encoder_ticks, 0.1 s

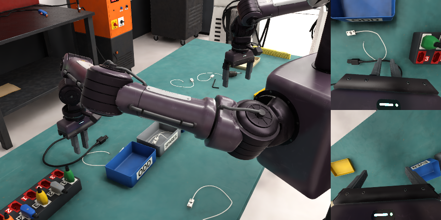R joints 135 32 -126 103 -73 33 154, 483 -171 168, 0 0 -100, 0 100 0, 110. L joints 116 50 -131 68 -76 23 125, 552 449 67, 0 0 -100, -36 93 0, 24. Torso joints 683. Base. Camera -266 650 685, 72 -47 -52, -55 -83 -1
3580,2415,617,3220,1217,2429,3800,110,3366,2617,553,2818,1179,2305,3474,24,683,0,0,2048

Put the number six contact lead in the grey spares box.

3580,2415,617,3220,1217,2429,3800,110,3357,2619,556,2821,1187,2299,3477,24,683,0,0,2048
